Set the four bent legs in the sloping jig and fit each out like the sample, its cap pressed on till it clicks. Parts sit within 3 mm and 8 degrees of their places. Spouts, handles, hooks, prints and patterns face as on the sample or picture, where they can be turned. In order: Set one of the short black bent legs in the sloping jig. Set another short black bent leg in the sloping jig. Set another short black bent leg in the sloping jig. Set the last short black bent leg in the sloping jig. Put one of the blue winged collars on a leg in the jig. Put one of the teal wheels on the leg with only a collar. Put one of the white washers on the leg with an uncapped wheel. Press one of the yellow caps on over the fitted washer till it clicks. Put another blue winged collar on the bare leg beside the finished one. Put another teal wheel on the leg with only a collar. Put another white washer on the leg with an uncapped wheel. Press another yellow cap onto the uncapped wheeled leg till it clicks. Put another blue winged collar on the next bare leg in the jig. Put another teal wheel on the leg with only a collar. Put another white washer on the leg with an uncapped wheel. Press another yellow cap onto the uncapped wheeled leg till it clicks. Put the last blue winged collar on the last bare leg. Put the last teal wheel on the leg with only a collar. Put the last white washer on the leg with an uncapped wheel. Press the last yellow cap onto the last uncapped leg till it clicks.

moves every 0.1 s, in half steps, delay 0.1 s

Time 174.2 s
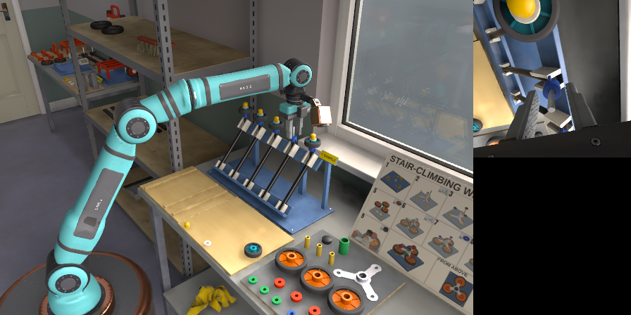C529 R544667595500600500579500561035

R451426454500506500500
R429472426500510500534
R423522402500512500500
R430554392500512500500
R445574388500512500500
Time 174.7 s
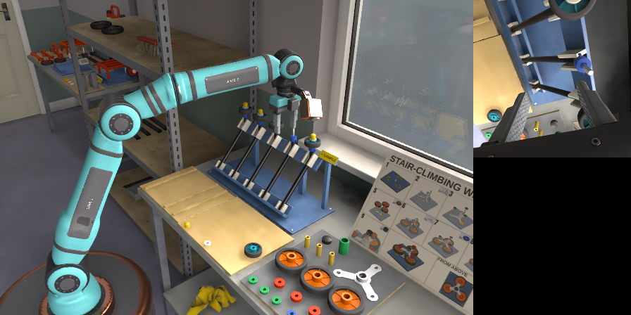C529 R533662581500600500582500557069

R453580385500512500500
R454582386500514500500
R454582386499514498500
R454582386497514500500
R455582385497512500500
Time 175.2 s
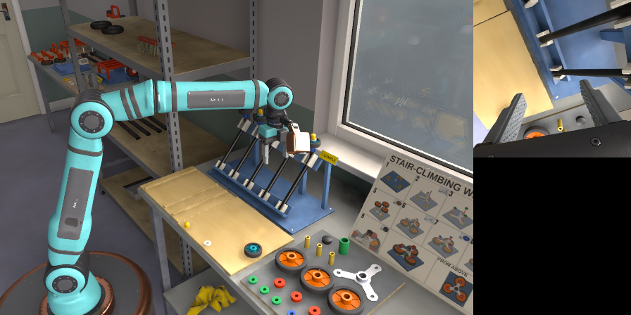C529 R524679558500600501587499549069

R455582385498512501500
R455582385500512500500
R455582385500514500500
R454582386499514498500
R455582385497514500500
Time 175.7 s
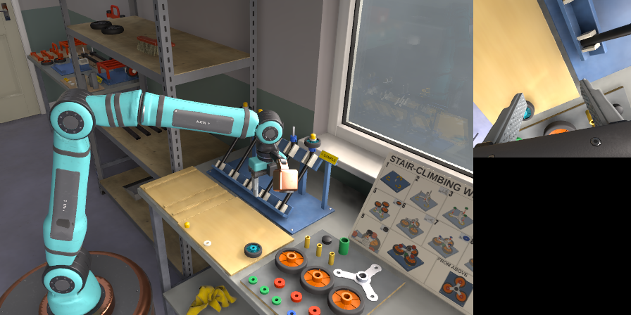C529 R516697534500600501591500540069

R455582385497514500500
R457582387499512498500
R458580391500512500500
R462568406500510500500
R468554423498510501500
